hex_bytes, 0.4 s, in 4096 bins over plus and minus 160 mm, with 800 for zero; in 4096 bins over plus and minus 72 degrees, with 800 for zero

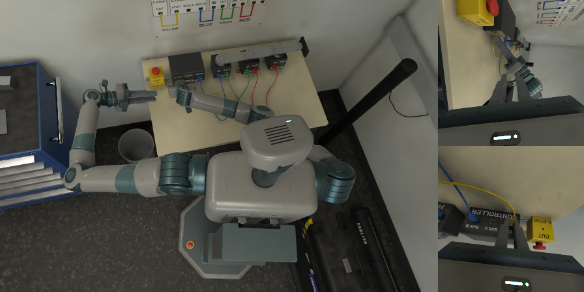R -92 1339 834, -16 70 70, -97 0 -22, 13. L -195 1219 686, 90 32 29, 23 -93 30, 24. Base. Camera 1395, 8 93 35, 100 -8 0

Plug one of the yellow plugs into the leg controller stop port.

7AF803855800800800FFF7FB8027FA800800800D067FC7FE800
